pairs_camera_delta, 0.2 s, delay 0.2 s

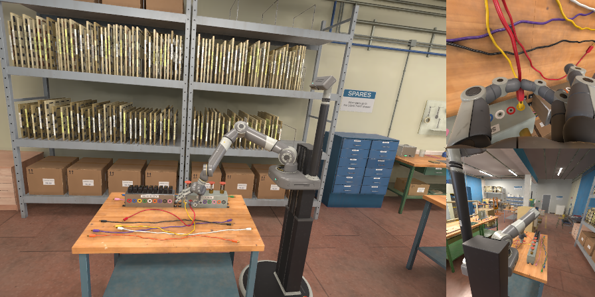R -234 388 1727, -48 86 17, -87 -44 -21, 0, tips 0 -13 159, 30 95 177, 0 9 161, -30 94 177. Base. Camera 925, 8 -97 -24

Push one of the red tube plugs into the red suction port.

position x=-8 y=+27 z=+66 rotation rx=+0.1 ry=-0.2 rz=-1.8 thumb thumb_x=+0 thumb_y=+15 thumb_z=-10 index index_x=+0 index_y=+0 index_z=+0 middle middle_x=+0 middle_y=-24 middle_z=-17 ring ring_x=+0 ring_y=+0 ring_z=+0 | base forward=+0 left=+0 turn_left=+0.0
